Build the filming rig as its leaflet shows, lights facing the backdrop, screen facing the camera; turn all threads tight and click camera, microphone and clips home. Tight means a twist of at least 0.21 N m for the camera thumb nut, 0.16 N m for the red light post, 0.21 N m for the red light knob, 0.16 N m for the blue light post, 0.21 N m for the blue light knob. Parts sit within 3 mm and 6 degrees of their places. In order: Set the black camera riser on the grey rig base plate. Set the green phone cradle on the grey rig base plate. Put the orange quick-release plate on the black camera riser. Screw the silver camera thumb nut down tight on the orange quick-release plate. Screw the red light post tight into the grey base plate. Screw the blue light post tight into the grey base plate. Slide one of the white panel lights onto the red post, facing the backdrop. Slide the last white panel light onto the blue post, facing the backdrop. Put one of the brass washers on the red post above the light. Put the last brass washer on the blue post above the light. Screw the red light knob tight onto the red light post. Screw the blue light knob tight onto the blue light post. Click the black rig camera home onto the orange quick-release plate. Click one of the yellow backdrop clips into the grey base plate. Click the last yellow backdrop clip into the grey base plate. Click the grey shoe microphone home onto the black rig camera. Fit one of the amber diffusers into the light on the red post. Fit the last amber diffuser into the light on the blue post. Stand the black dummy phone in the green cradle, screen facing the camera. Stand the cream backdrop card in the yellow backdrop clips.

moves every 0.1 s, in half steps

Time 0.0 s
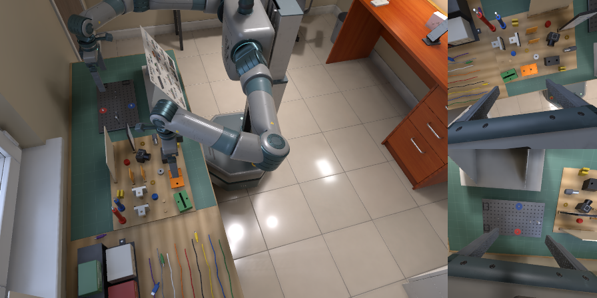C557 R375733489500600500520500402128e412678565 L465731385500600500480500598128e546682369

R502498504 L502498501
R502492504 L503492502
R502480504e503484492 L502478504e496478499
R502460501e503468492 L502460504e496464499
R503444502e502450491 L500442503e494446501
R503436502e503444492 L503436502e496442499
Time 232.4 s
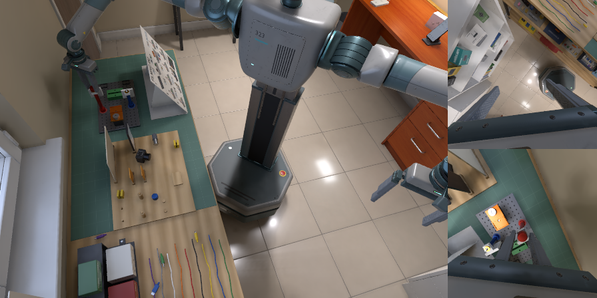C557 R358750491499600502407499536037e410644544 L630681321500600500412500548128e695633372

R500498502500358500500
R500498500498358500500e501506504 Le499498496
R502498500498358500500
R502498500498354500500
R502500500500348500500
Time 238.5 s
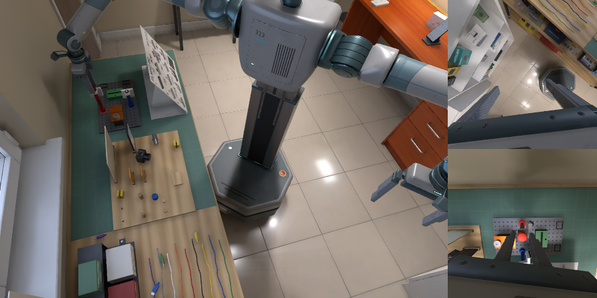C557 R358750491500600501478499598037e410643544 L630681321500600500412500548128e695633372

R502498500500356502500
R500498500500354500500
R502498500500352500500
R502498500500356500500
R502498500500356500500
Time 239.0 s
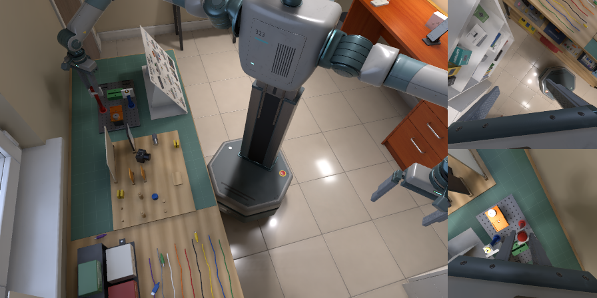C557 R358750491499600500408499539037e411644545 L630681321500600500412500548128e696633372

R501498502500356500500
R501498502500356500500
R501498502500356500500
R502498500500356500500
R502498500500356500500
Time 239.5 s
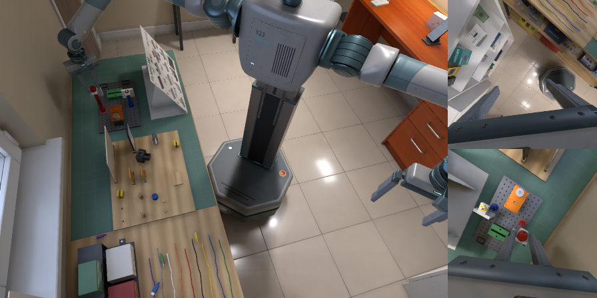C557 R358750491499600500422499438037e411643545 L630681321500600500412500548128e696633372

R502498500500358500500
R502498500500358500500
R501498502500358500500
R501498502500356500500
R501498502502358500500
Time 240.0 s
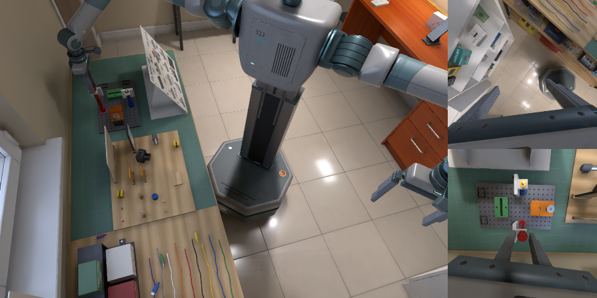C557 R358750491500600499526499403037e411643545 L630681321500600500412500548128e696633372

R502498500502390500500e500510500 Le500498498
R502498500500436500500
hold
R501498502500492500500
hold
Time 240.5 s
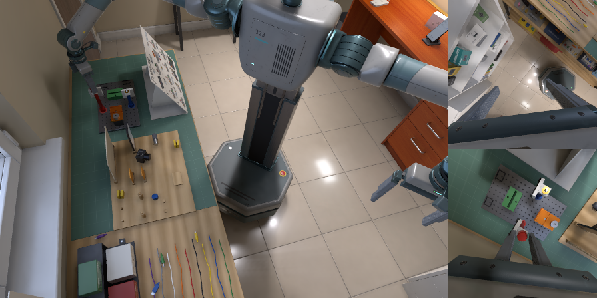C557 R358750491500600500561500420037e411644545 L630681321500600500412500548128e696633372

hold
R502498500500548500484
R502498500500594500500
R502498500500630500500
R500498500500640500500
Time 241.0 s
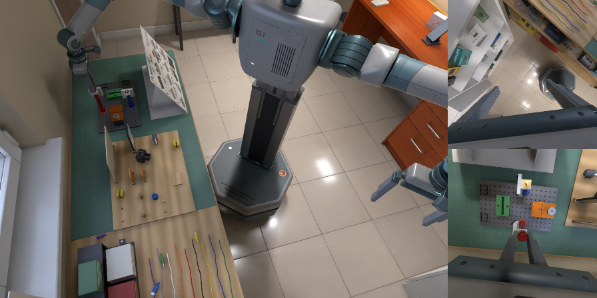C557 R358750491500600500522500403026e411644545 L630681321500600500412500548128e696633372

R500498502500644500500
R500498502500644500500
R501498502500644500500
R502498500500644500500
R502498500500644500500
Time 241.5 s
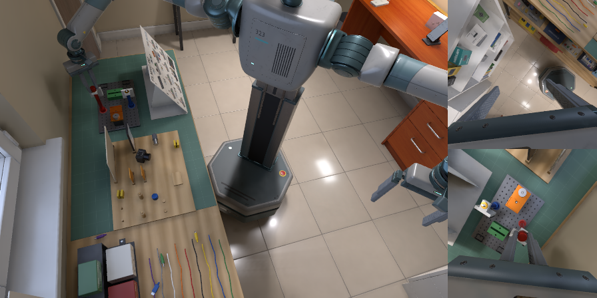C557 R358750491500600500419500441026e411644545 L630681321500600500412500548128e696633372

R500498500500644500500
R500498500500644502500
R500498502500644502500
R500498502500642502500
R500498502500642502500
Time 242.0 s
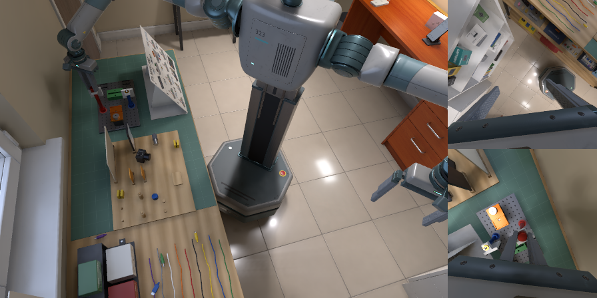C557 R358750491500600500405500532026e411643544 L630681321500600500412500548128e695633372

R501498502500644502500
R501498502500644502500
R500498502500644500500
R500498502500644500500e500508500 Le499498498
R502498500500644500500
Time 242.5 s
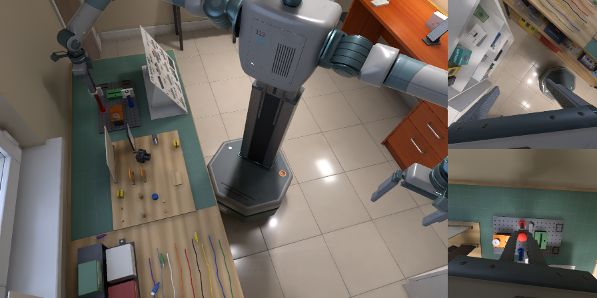C557 R358750491500600500492500600026e411643544 L630681321500600500412500548128e696633372

R502498500500644502500
R501498502500642502500 L501498502
R501498502500642500500
R500498502500644500500
R502498500500644500500
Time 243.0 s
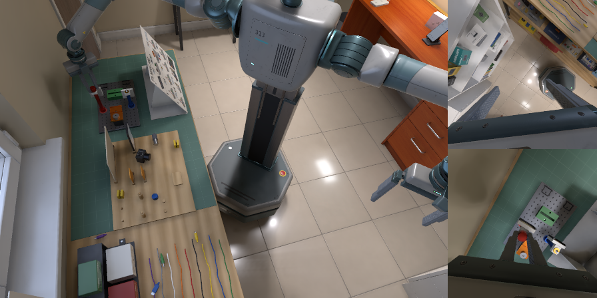C557 R358750491500600500583500555026e411644544 L630681321500600500412500548128e696633372

R502498500500644500500
R502498500500644500500
R501498502500642500500
R502498500500610500500
R501498502500564500500
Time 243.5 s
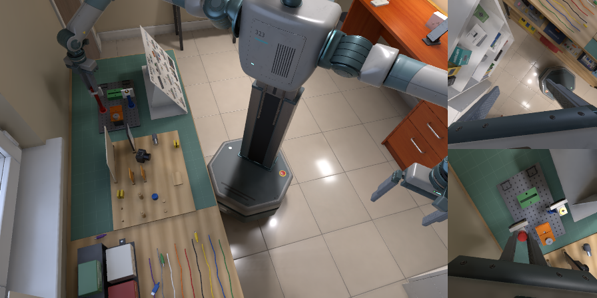C557 R358750491500600500593500463026e411643544 L630681321500600500412500548128e696633372

hold
hold
hold
R502498500500452500512
R502498500500406500500
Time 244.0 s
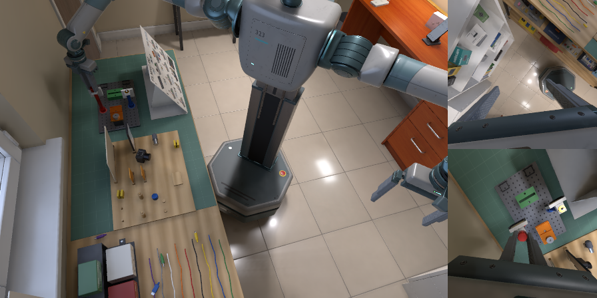C557 R358750491500600500595500470026e411643544 L630681321500600500412500548128e696633372

R502498500500370500500
R501498502500360500500
R501498502500356500500
R501498502500356500500
R502498500500356502500e501506502 Le500498498
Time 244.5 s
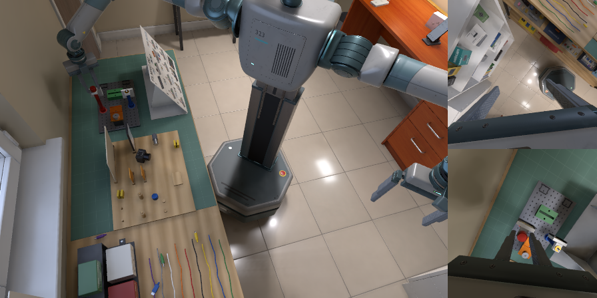C557 R358750491500600501574499567038e410643544 L630681321500600500412500548128e696633372

R502498500500356502500
R500498500500356500500
R501498502500356500500
R502498500500356500500
R502498500500356500500
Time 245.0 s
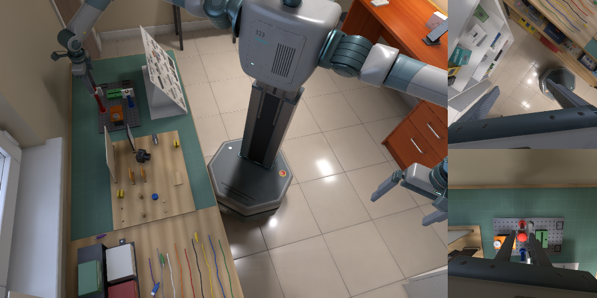C557 R358750491500600500489500599038e411644545 L630681321500600500412500548128e696633372

R502498500500356500500
R501498502500356500500
R500498502500356500500
R500498502500358500500
R502498500500358500500
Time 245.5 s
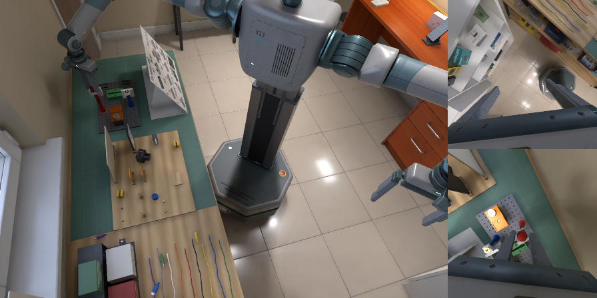C557 R357750491499600500404499528038e411643544 L630681321500600500412500548128e696633372

R502498500500356500500
R502498500500356500500
R502498500500356500500
R501498502500358500500
R501498502500356500500
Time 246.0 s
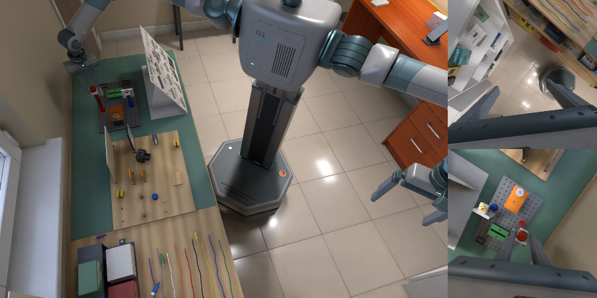C557 R357750491499600500429499430038e411643544 L630681321500600500412500548128e696633372

R501498502500356500500e500508500 Le500498498
R502498500500356500500
R502498500500356500500
R501498502502356500500
R501498502502358500500
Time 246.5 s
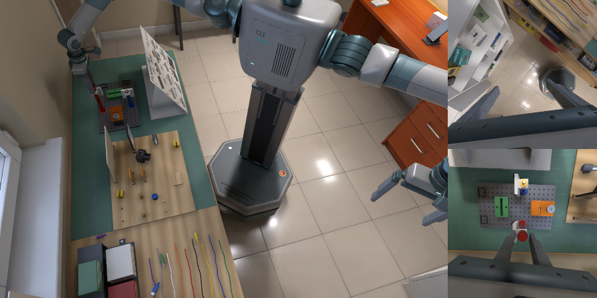C557 R357750491500600500526500404038e411644545 L630681321500600500412500548128e696633372

R502498500500390500500
R502498500500436500500
hold
hold
hold
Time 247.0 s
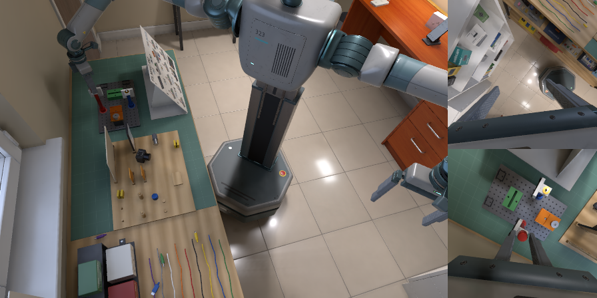C557 R357750491500600500561500421038e411644544 L630681321500600500412500548128e696633372

R502498500500548500484
R502498500500594500500
R501498502500630500500
R501498502500640500500
R501498502500642500494
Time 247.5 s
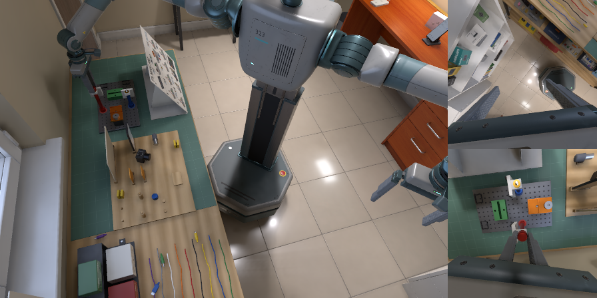C557 R357750491500600500491500400027e411644544 L630681321500600500412500548128e696633372

R502498500500644500500
R502498500500644500500
R502498500500644500500
R502498500500644502500
R502498500500644502500
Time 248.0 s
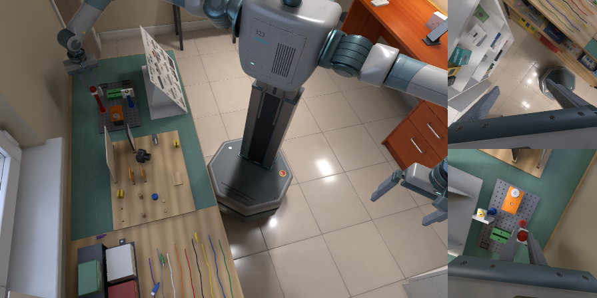C557 R357750491500600500414500450027e411643544 L630681321500600500412500548128e696633372

R502498500500644502500e501506502 Le500498498
R502498500498642501500
R500498500498644501500
R500498500500644502500
R500498500500644500500
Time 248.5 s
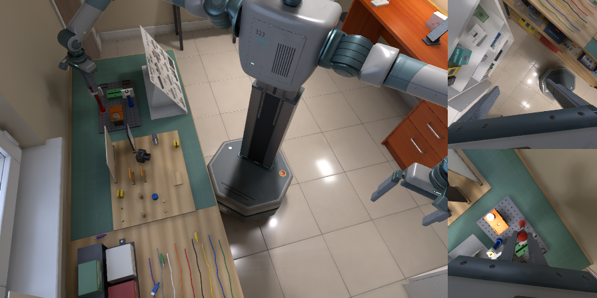C557 R358750491500600500420500559027e411644545 L630681321500600500412500548128e696633372

R500498500500644500500
R500498500500644502500
R500498500500644502500
R500498502500644502500
R500498502500644500500
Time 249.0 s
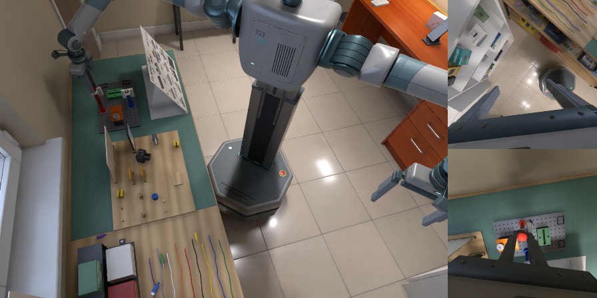C557 R358750491500600500502500600027e411644544 L630681321500600500412500548128e696633372

R500498502500644500500
R500498502500644500500
R500498502500644500500
R501498502500642500500
R501498502500642500500
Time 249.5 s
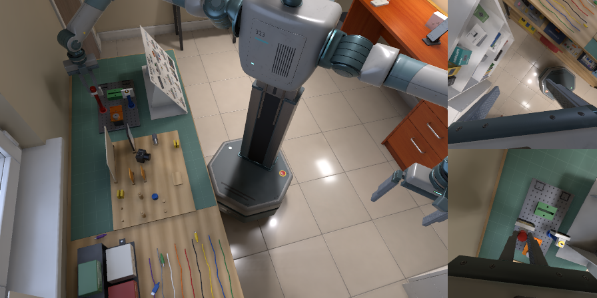C557 R358751491500600500588500547027e410643544 L630681321500600500412500548128e696633372

R501498502500644500500
R501498502500642500500
R501498502500610500500e500508500 Le499496498
R501498502500564500500
hold
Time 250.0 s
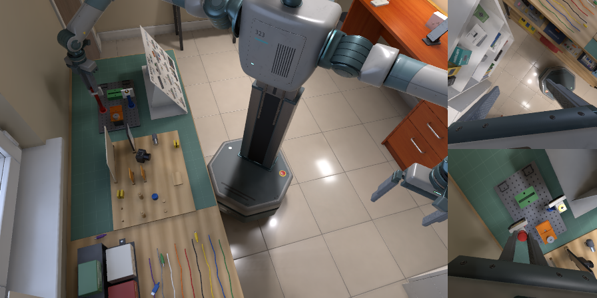C557 R357751491500600500591500460027e411644544 L630681321500600500412500548128e696633372

hold
hold
hold
R501498502500454500510
R501498502500406500500
R502498500500370500500
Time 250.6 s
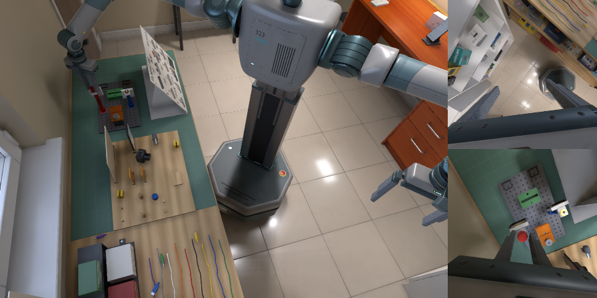C557 R358751491500600500596500471037e411644545 L630681321500600500412500548128e696633372

R502498500500360500500
R502498500500358500500
R502498500500358500500
R502498500500358502500
R500498500500358502500
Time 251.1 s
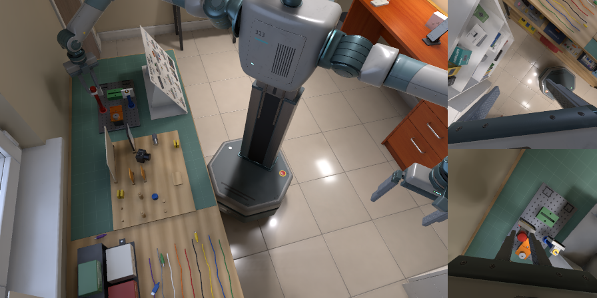C557 R358751491500600500575500567037e411644544 L630681321500600500412500548128e696633372

R502498500500358500500
R501498502500358500500
R502498500500358500500
R500498500500358500500
R502498500500358500500
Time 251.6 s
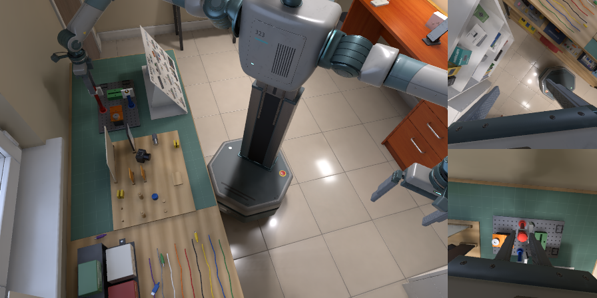C557 R357751491500600500469500595037e410643544 L630681321500600500412500548128e696633372

R501498502500356500500
R501498502500356500500
R501496502500358500500e501506502 Le500498498
R502498500500358500500
R502498500500356500500
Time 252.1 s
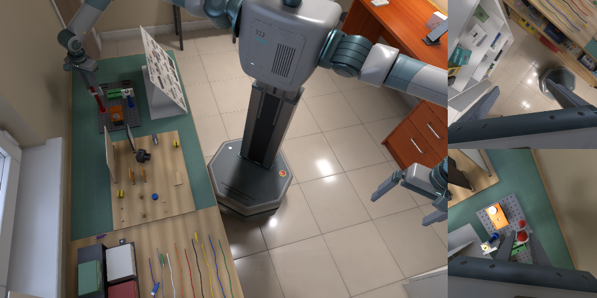C557 R357750491500600500402500521037e411644545 L630681321500600500412500548128e696633372

R502498500500356500500
R501498502500356500500
R501498502500366500500
R501498502500404500500
R502498500500450500500
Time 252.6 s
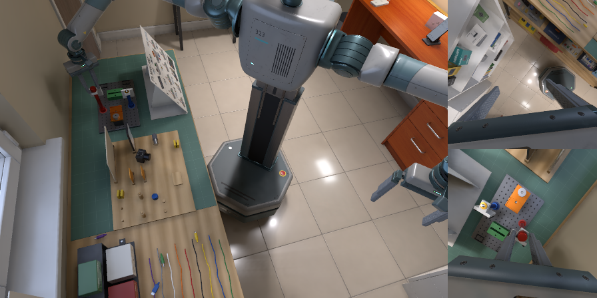C557 R358751491500600500429500429037e411644545 L630681321500600500412500548128e696633372

hold
hold
hold
R501498502500546500463
R501498502500592500500
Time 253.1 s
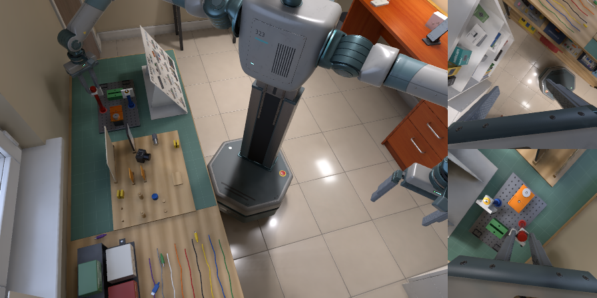C557 R358751491500600500431500428035e411644545 L630681321500600500412500548128e696633372

R501498502500626500500
R500498500500636500500
R500498500500638500500
R500498500500640500500
R500498500500640502500
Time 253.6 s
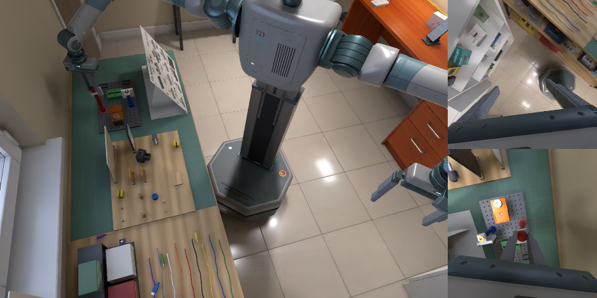C557 R358751491500600500400500506026e410644544 L630681321500600500412500548128e696633372

R502498500500640502500
R502498500500640502500
R501498502500640502500
R501498502500640502500e501506502 Le499498498
R501498502500640502500
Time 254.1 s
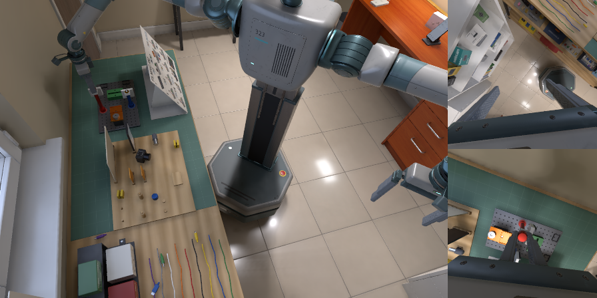C557 R358751491500600500464500593025e410643544 L630681321500600500412500548128e696633372

R500498500500640500500
R500498500500640500500
R502498500500640500500
R502498500500640500500
R502498500500640500500
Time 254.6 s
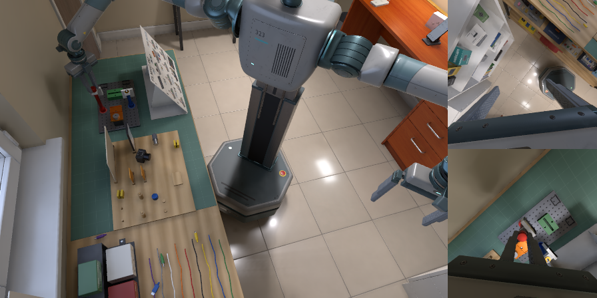C557 R358751491500600500562500579025e411644544 L630681321500600500412500548128e696633372

R502498500500640500500
R502498500500640500500
R500498500500634500500
R500498502500598500500
R501498502500556500500
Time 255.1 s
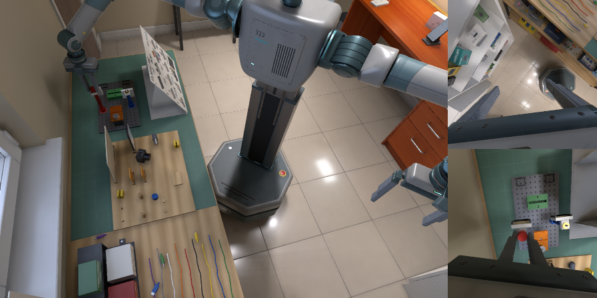C557 R358751490500600500600500496028e410644544 L630681321500600500412500548128e696633372

hold
hold
hold
hold
R501498502500530500500
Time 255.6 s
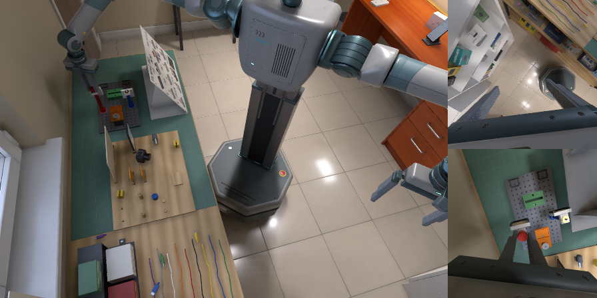C557 R358751491500600500599500487027e410644544 L630681321500600500412500548128e696633372

R501500502500554500500
R501500502500552500500
hold
hold
hold
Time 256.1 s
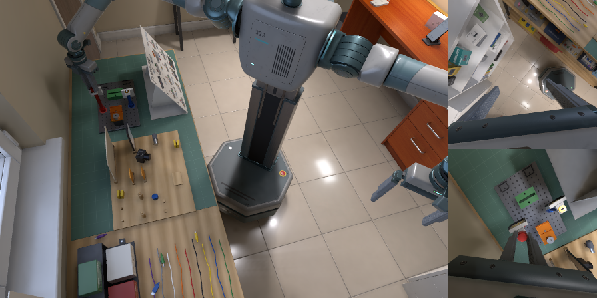C557 R358751491500600500593500462025e410644544 L630681321500600500412500548128e696633372

R500498500
hold
R500498500500502500522
hold
hold
hold
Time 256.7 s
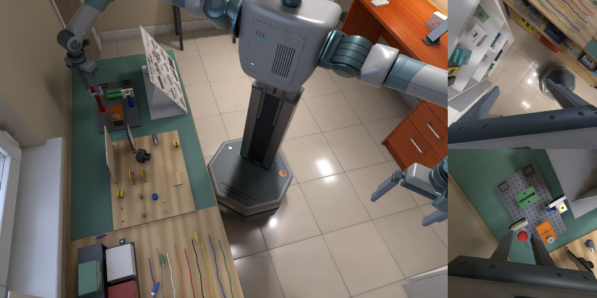C557 R357751491500600500592500461047e410644544 L630681321500600500412500548128e696633372

R502490500
R504472501
R508446494500494500500
R516420483500488500500
R535414457500474500500
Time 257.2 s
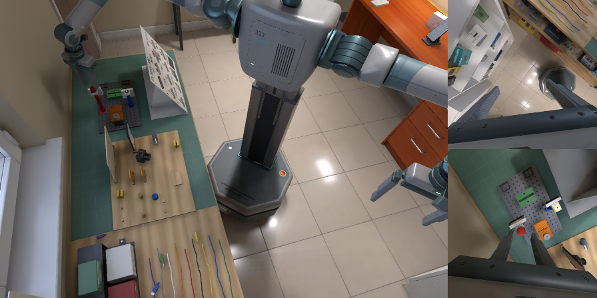C557 R359742489500600500594500465047e411641546 L630681321500600500412500548128e696633372

R556426427500460500500
R575452401500446500500
R585478384500438500500
R588498379500434500500
R590510380500432500500
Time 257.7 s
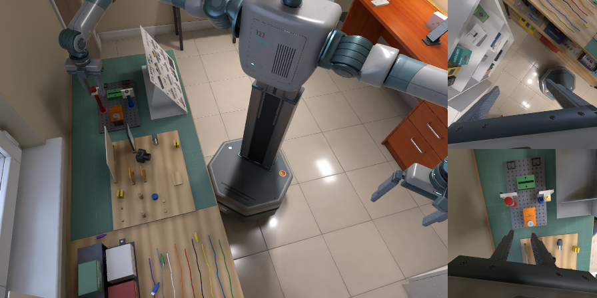C557 R373734469499600500600501501047e409644542 L630681321500600500412500548128e696633372

R590518382498434500500
R590524382498434500500
R588526381500434500500
R588528381500434500500e474560401
R588526381500434498500
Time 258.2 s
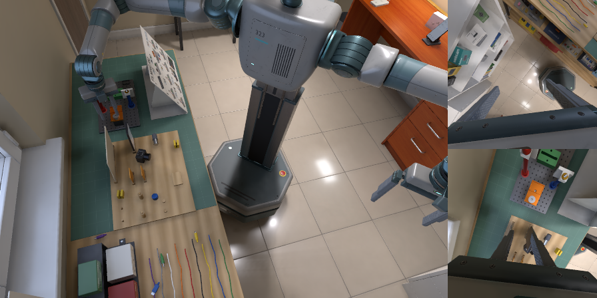C557 R393740440499600500585500553047e403656525 L630681321500600500412500548128e696633372

R590526382500434498500
R590526381500434500500
R590528382498434500500
R588528381498436500500
R587528383498436500500e508548370
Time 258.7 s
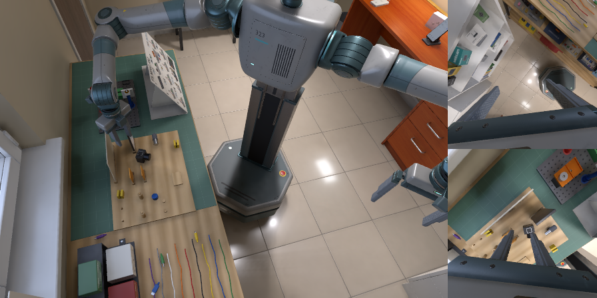C557 R411746414500600500550500587047e401669500 L630681321500600500412500548128e696633372

R587532383498436500500
R585536384500436500500
R585544384500436500500
R583550386498438500500
R581562394498440500500
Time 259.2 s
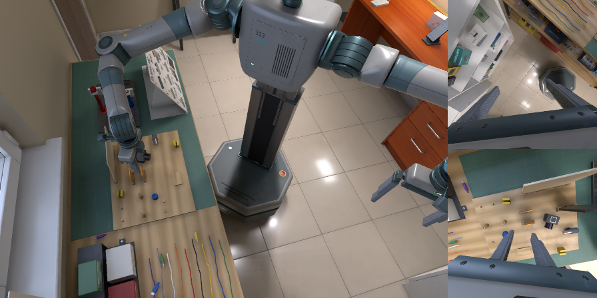C557 R429755388500600501504499600047e405678472 L631681321500600500412500548128e696633372

R575576401498444500500
R565590417498452501500
R548602435498464501500
R530598460498476501500
R515584479e532534471
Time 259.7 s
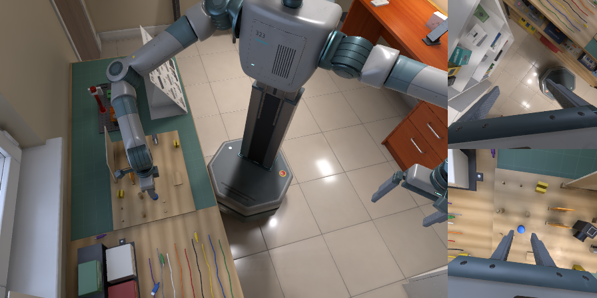C557 R440775372500600501474499597047e416689453 L631681321500600500412500548128e696633372

R505558495
R500530502
R500510502498500500500
hold
hold
hold
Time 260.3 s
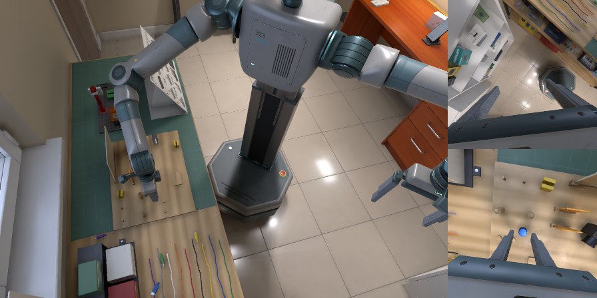C557 R441781372500600500473500596047e418692451 L631681321500600500412500548128e696633372

hold
R497498503
hold
R497498503
R497498503
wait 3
R500514502
